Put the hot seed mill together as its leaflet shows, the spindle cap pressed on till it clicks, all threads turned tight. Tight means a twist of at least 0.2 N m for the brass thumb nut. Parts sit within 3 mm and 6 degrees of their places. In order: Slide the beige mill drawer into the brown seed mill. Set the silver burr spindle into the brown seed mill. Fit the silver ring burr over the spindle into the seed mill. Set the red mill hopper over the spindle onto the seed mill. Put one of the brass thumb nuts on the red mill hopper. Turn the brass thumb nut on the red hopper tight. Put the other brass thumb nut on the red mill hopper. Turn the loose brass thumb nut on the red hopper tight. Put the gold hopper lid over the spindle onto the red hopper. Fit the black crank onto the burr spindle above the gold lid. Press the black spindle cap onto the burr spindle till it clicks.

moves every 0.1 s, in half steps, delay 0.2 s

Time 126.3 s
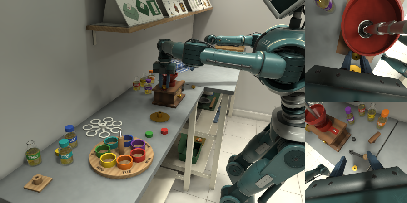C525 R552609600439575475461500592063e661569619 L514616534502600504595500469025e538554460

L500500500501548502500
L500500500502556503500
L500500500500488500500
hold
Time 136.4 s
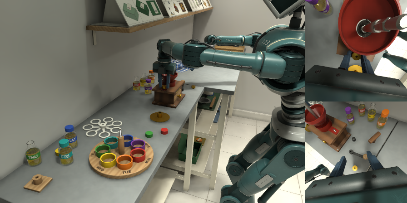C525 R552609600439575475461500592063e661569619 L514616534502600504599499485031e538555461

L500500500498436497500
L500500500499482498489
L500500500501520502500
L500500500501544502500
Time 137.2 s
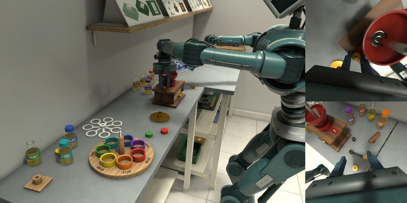C525 R552609600439575475461500592063e661569619 L514616534502600504599498513026e538554461

L499500498501556502500
L498500501501554502500
L498500501500554504500
L500500500500554504500
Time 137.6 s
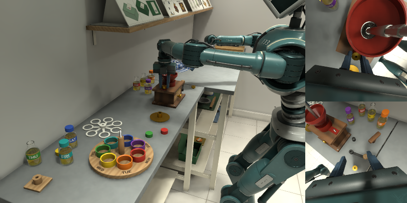C525 R552609600439575475461500592063e661569619 L514616534502600505596499471025e537555461

L499500498502558503504
L497500499501558502500
L498500501501556502500
L501500502502556503500
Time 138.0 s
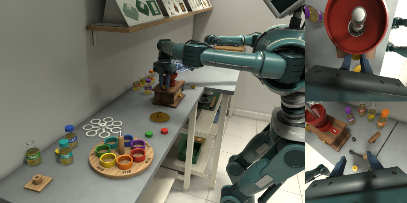C525 R552609600439575475461500592063e661569619 L514616534502600505576501435026e537555461

L501500502502556503500
L500500500502552503500
L498502501502532503500
L498502501501504502510
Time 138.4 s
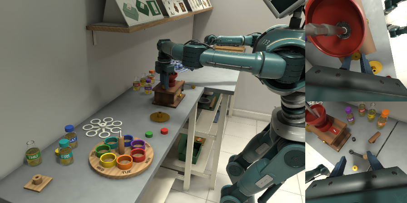C525 R552609600439575475461500592063e661569619 L514616534503600504543503410025e537556461

L498502501499458498505
L500502500498412497500
L500500500498394497500
L500498500500392496500
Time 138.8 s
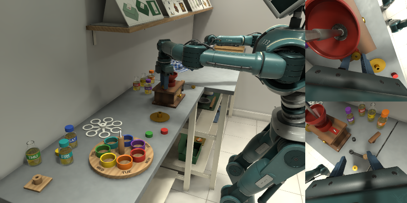C525 R552609600439575475461500592063e661569619 L514616534502600504556502417030e538556461

L500500500499390494500e501486502
L500500500499390494500
L500498500497390495500
L500500500497398495500
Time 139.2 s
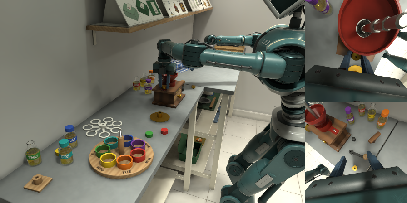C525 R552609600439575475461500592063e661570619 L514616534502600504599499486030e538554461

L500500500499438498500
L501500502500482500490
L500500500501520502500
L500500500501544502500
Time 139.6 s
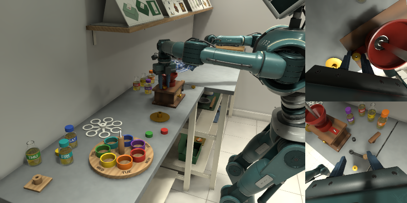C525 R552609600439575475461500592063e661570619 L514616534502600504590497543030e538553461

L500500500501554502500
L500500500501556502500
L500500500501556502492
L499500498501556502500
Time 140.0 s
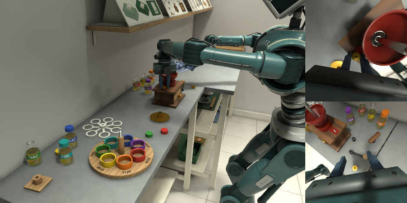C525 R552609600439575475461500592063e661570619 L514616534502600504599498513026e538554461

L499500498502556503500
L499500498502556503500
L498500501501556502500
L498500501501554502500
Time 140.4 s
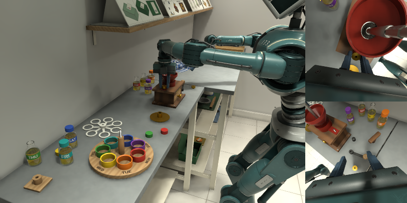C525 R552609600439575475461500592063e661570619 L514616534502600505596500471025e537554460

L500500500502556503504
L500500500500558504500
L498500501500558504500
L498500501502556503500
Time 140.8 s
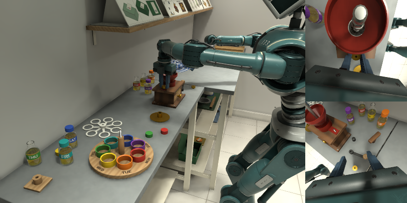C525 R552609600439575475461500592063e661570619 L514616534502600505576501436026e537555461

L498500501502556503500
L498500501502552503500
L501500502501530502500
L501500502500502500510
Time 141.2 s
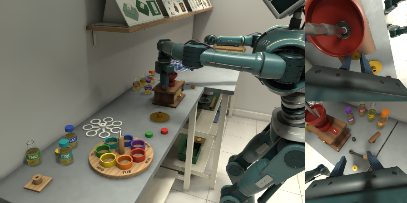C525 R552609600439575475461500592063e661570619 L514616534502600504543503410025e537556461

L501500502501458497505
L500500500500414496500
L500500500498394497500
L500500500498392497500
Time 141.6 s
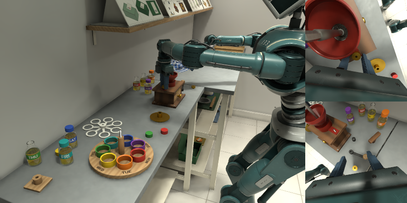C525 R552609600439575475461500592063e661570619 L514616534502600504556502417030e537556461

L500500500497392495500
L499500498499390494500
L500500500499390494500
L500500500497398495500
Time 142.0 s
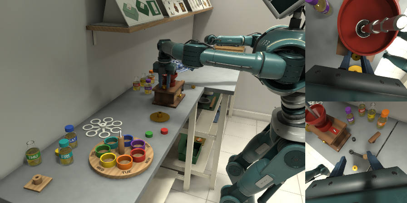C525 R552609600439575475461500592063e661570619 L514616534502600504599499485030e538555461

L500500500498436497500e502490499
L500500500500478500500
hold
hold
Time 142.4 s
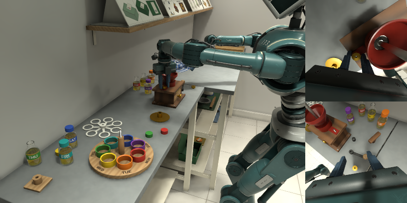C525 R552609600439575475461500592063e661569619 L514616534502600504590496543030e538553461

L500500500500500500470
hold
hold
hold
